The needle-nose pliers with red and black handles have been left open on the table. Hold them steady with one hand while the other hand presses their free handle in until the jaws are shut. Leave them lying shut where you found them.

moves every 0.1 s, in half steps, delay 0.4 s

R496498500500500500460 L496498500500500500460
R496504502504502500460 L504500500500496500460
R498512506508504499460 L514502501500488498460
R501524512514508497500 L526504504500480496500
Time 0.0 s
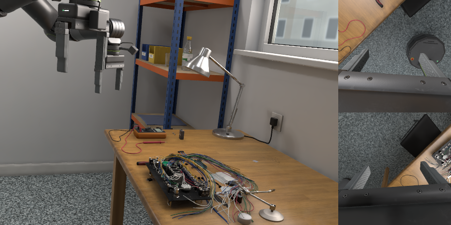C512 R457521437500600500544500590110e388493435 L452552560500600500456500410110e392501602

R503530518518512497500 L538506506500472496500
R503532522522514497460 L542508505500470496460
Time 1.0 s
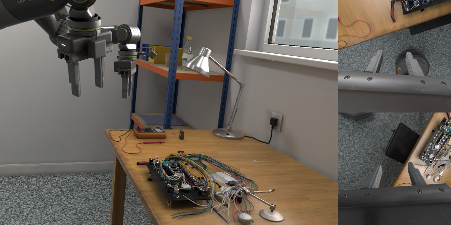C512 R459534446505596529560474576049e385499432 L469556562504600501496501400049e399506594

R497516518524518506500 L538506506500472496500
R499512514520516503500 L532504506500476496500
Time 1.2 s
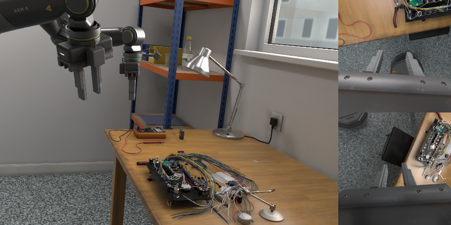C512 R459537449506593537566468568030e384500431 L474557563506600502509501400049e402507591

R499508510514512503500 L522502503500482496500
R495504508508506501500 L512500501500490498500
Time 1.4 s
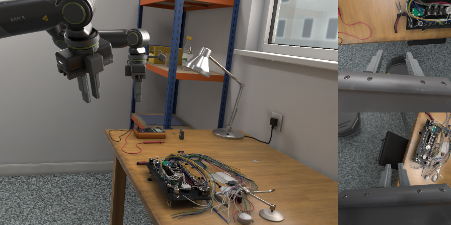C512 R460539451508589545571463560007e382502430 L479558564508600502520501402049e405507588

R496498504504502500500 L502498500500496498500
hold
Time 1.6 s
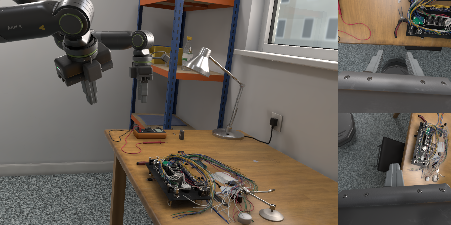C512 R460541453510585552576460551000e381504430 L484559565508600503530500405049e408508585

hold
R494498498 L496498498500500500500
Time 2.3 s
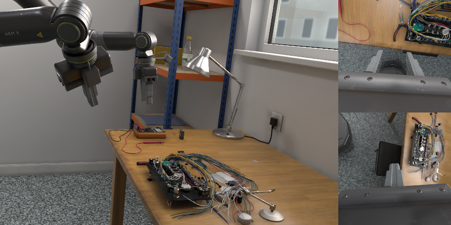C512 R460542455511582556579458546000e380505429 L486560565510599504537500407049e410508583

hold
hold
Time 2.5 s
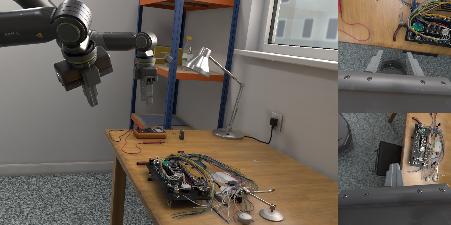C512 R460542454511582556579458546000e380505429 L486560565510599504537500407049e410508583

R496500500 L498500500
R496508500e504504498 L498508500e507512492
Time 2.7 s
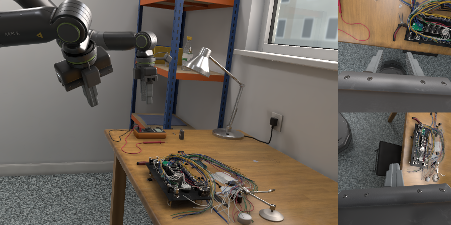C512 R460542454511582556579458546000e380505429 L486559565510599504537500407049e410508583

R496520500e504518498 L496520498e507526492
R496532500e504530498 L496532498e504536494
R496542500e504534498 L496540500e505542492
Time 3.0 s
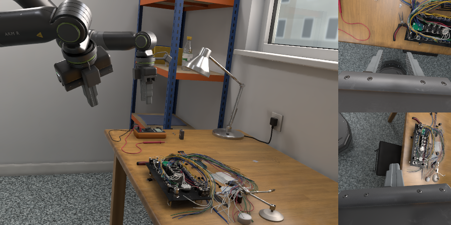C512 R460542454511582556579458546000e380505429 L486559565510599504537500407049e410508583

R496550500e504536498 L496550500e505546490
R496548498e504536498 L498548500e505546490
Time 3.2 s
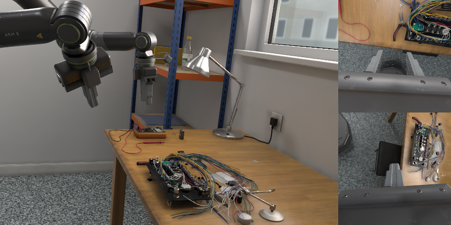C512 R460543455511582556578458546000e380506429 L486560565510599504537500407049e410509583

R496544498e504536498 L498542500e505544492
R496540498e504536498 L498538500e507542492
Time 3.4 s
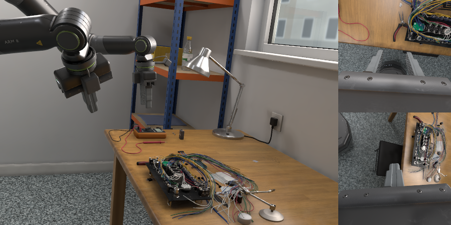C512 R460547455511582556579458546000e380510429 L486564565510599504537500407049e410513583

R496538500e504536498 L496538500e504542494
R496538500e504536498 L496538500e504542494
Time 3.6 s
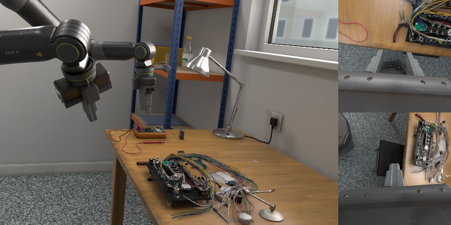C512 R460553455511582556579458546000e380514429 L486570565510599504537500407049e409518583

R496538500e504536498 L496538500e504542494
R496542500e504536498 L498540500e505544492
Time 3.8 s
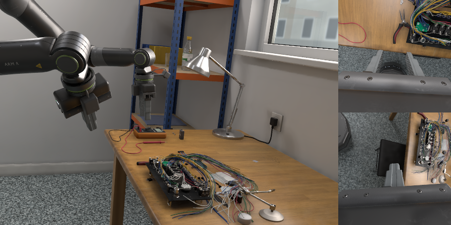C512 R460558454511582556579458546000e380519429 L486575565510599504537500407049e409523583

R496540500e504536498 L498540498e507544492
R496540500e504536498 L498540498e505544492
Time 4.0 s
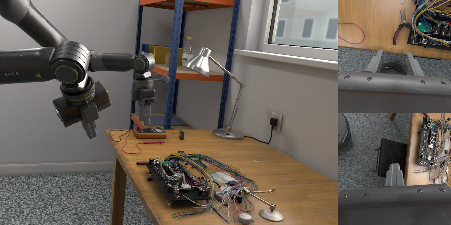C512 R460562454511582556579458546000e380524429 L486580565510599504537500407049e409527583

R496538500e504536498 L496538500e504542494
R496540500e504536498 L496540500e504542494
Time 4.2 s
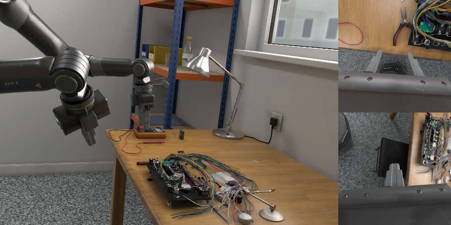C512 R460567454511582556579458546000e380529429 L486585565510599504537500407049e409532583

R496540500e504536498 L496540500e505542492
R496538498e504534498 L498536500e506542494
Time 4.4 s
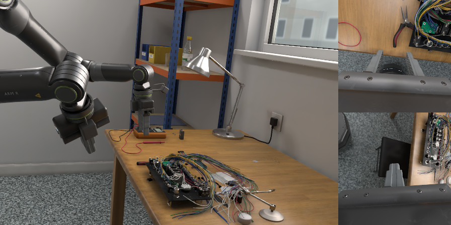C512 R460572455511582556579458546000e380533429 L486589565510599504537500407049e409537583

R496528498e506534498 L498528500e506538496
R496516500e506522498 L498516498e506526496
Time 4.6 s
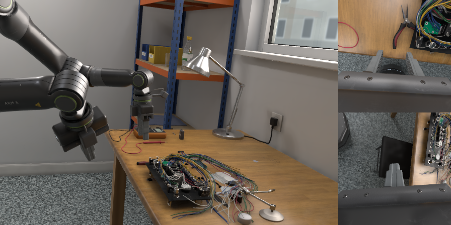C512 R460577455511582556579458546000e380538429 L486594565510599504537500407049e409542583

R496504500
hold
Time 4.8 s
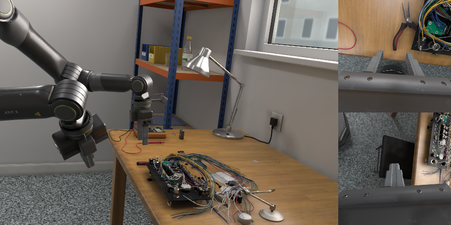C512 R460581455511582556579458546000e380543429 L486599565510599504537500407049e409546583

hold
hold
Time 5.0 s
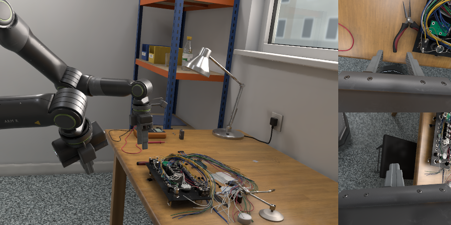C512 R460585454511582556579458546000e380547429 L486603565510599504537500407049e410551583

hold
L500514498500500500484
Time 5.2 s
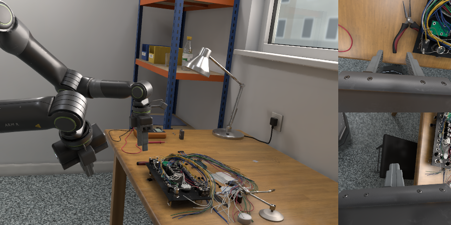C512 R460586455511582556579458546000e381549429 L486603565510599504537500407049e410552583

L500532498
L500544498
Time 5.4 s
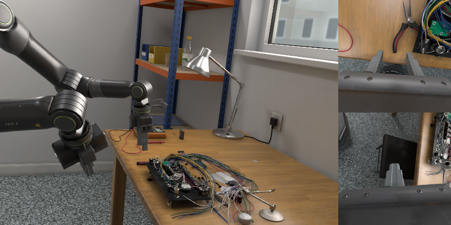C512 R460586454511582556578458546000e381549429 L486603565510599504537500407049e410552583

L498548498
L498544500
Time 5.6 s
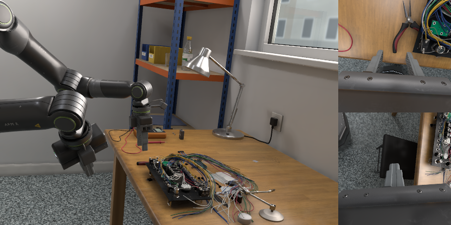C512 R460586454511582556579458546000e381549429 L486603565510599504537500407049e410552583

L496538500
L496528500
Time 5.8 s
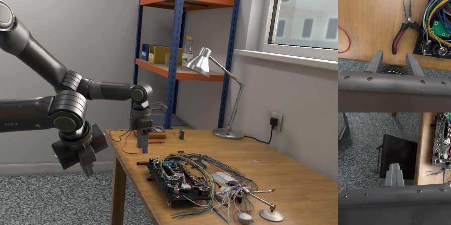C512 R460586454511582556579458546000e381549429 L486607565510599504537500407049e410553581

L496518498
L498510498
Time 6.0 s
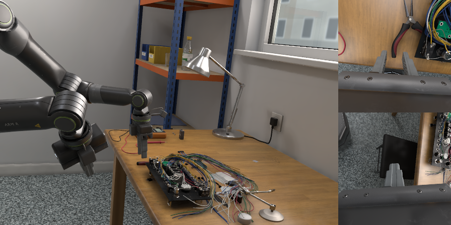C512 R460586454511582556579458546000e381549429 L487612565509599504537500407033e409555579

L498506500
hold
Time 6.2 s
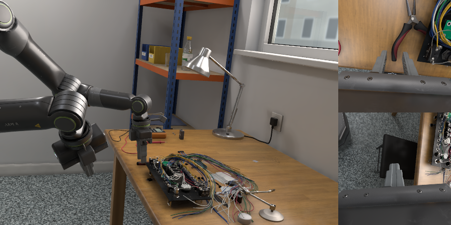C512 R460586454511582556579458546000e381549429 L487616565509599504537500407033e409557577

hold
hold
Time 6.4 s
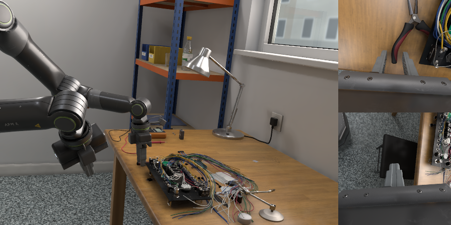C512 R460586454511582556579458546000e381549429 L486620564510599504537500407033e409558576

L496500500500500500467
hold
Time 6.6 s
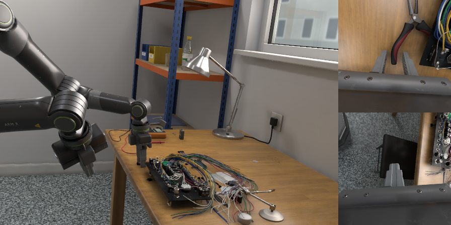C512 R460586454511582556579458546000e381549429 L487620564510599504537500407033e409558576

hold
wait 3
L498500500
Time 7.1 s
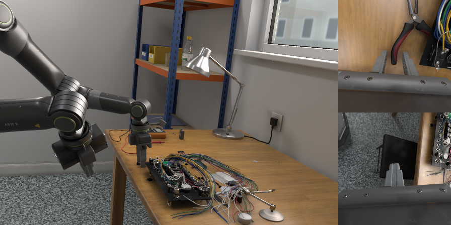C512 R460586454511582556579458546000e381549429 L487620564510599504537500407033e409558576

hold
hold
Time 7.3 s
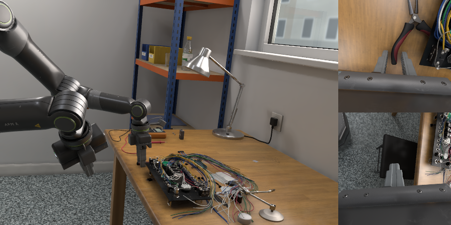C512 R460586454511582556579458546000e381549429 L486620565510599504537500407021e409558576

hold
L500500500500498500500
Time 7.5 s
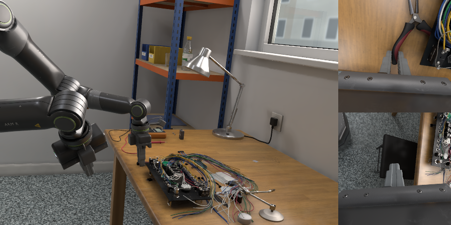C512 R460586454511582556579458546000e381549429 L486620565510599504537500407012e409558576

L502498500500494500500
L504496502500488500500
L501496508500484500500
L499496514500484500500
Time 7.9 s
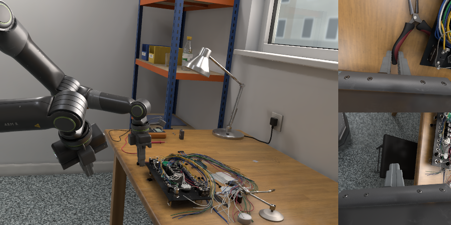C512 R460586454511582556579458546000e381549429 L486620565510599504537500407012e409558576

L497496522500484498500
L490498531500486498500
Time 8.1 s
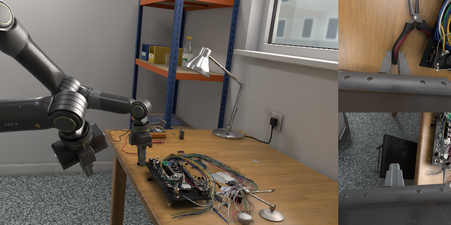C512 R460586454511582556579458546000e381549429 L487620565509599504540500408012e410558575

R496498500 L485496539500492500500
L479496545500500500500
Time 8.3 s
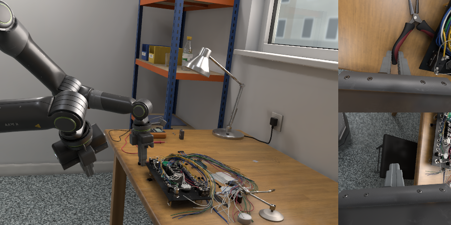C512 R460586454511582556579458546000e381549429 L487620566509600505545500411012e410557575

L479494549500508500500
L477484545500514500500
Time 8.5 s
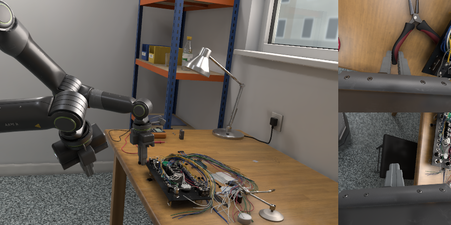C512 R460586454511582556579458546000e381549429 L487620569509599505551500414012e410557576

L480470535500518498500
L482464523500516498500
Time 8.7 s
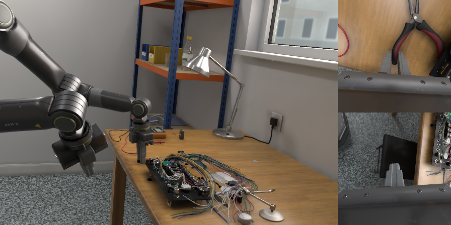C512 R460586454511582556579458546000e381549429 L486620573509599506552500415012e409556579

L487464513500514500500
L492476505
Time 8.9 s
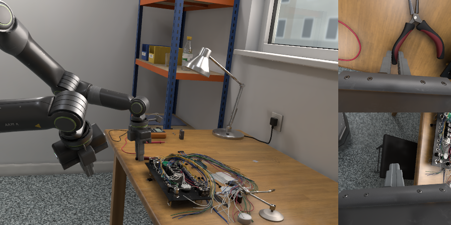C512 R460586455511582556579458546000e381549429 L483620579509600505549500413012e406554583

hold
hold
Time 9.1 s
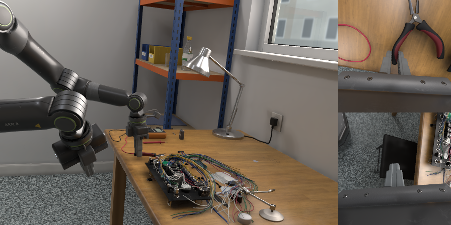C512 R460586455511582556579458546000e381549429 L481616582510599505543500410012e404552588

hold
hold
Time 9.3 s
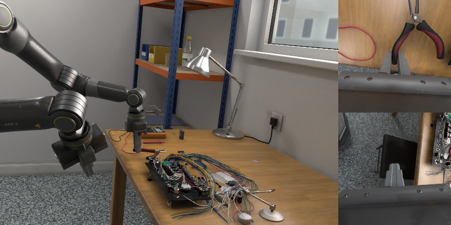C512 R460586454511582556579458546000e381549429 L480613584510599504538500408012e403549592

hold
L498496502
hold
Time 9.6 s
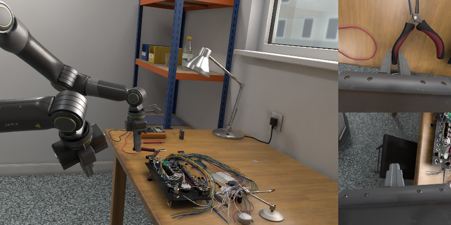C512 R460586454511582556579458546000e381549429 L480613583509599504538500408012e403549592

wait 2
R498500502504504500500 L494478498500506500500
R498502506510508503500 L492458495500514500500
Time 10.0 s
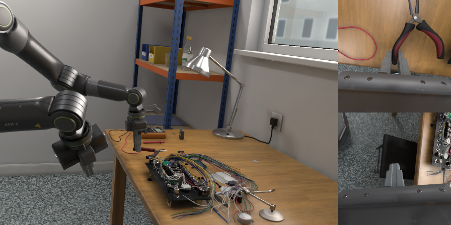C512 R460586454511582556579458546000e381549429 L480613584509599504538500408012e403549592

R497506508514514503500 L489438489500524498500
R499508510518516505500 L485430479500530500500
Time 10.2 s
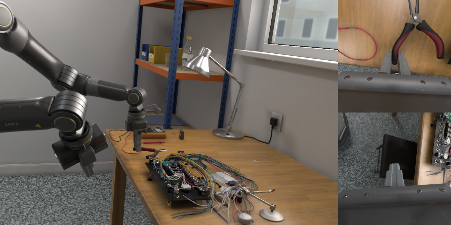C512 R460586454511582556579458546000e381549429 L480613584509599504539500408012e403549592

R499508512520518505500 L489446459500532500500
R499508510520518507500 L496470438498532500500
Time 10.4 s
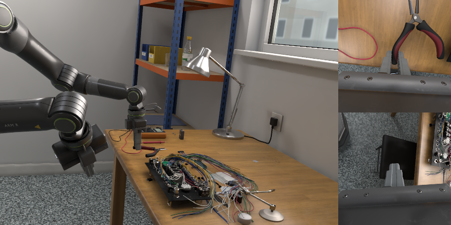C512 R460586455512581557580458543000e380549429 L480610584509599504535500406012e403548593

R499508508522518507500 L503484420498528500500
R502506506522518507500 L510486408500524500500
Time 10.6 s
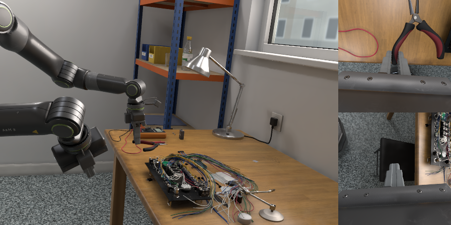C512 R460587456514578561583457536000e380550428 L479603582510599503526500403012e402545596

R502506506520520507500 L512490405500520500500
R500504506520520507500 L514490403500518500500
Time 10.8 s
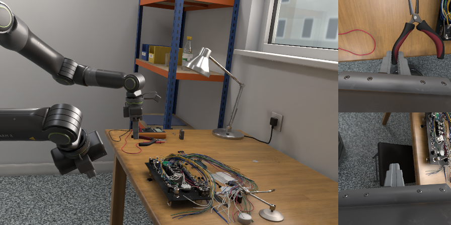C512 R461588458516573566586456527000e379551428 L478598577510599502514500401012e402542598

R500502506521518509500 L512492405500518498500
R500504504521518509500 L512494405500518498500
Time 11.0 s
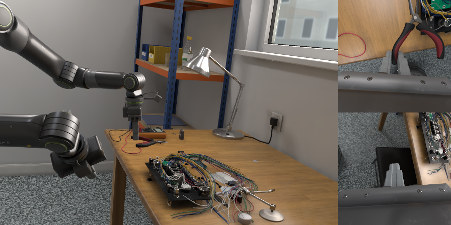C512 R461589458519568571589458518000e378552427 L479597568510599500503500400012e404545595

R502504502521520509500 L510496404500518500500
R502502500521520509500 L508494404500520500500
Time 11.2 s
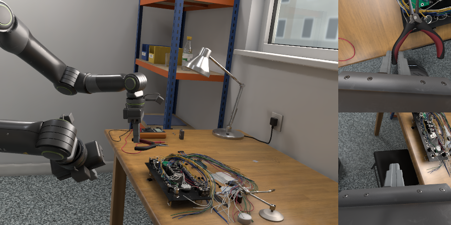C512 R462590459522564574591459508000e376554427 L481596557510599499496500400012e407550588

R500502498521518511500 L504496404498522500500
R500504498521518511500 L500496402498524500500
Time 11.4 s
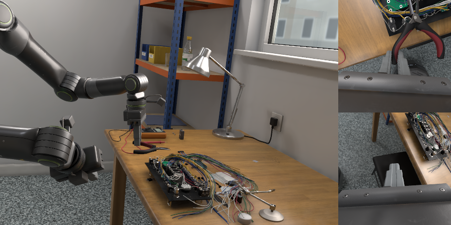C512 R462591460525558577593463498000e375555426 L483596547511599499489500401012e410554579

R500504496521520511500 L496496404500528498500
R500502494521520511500 L494498403500530498500
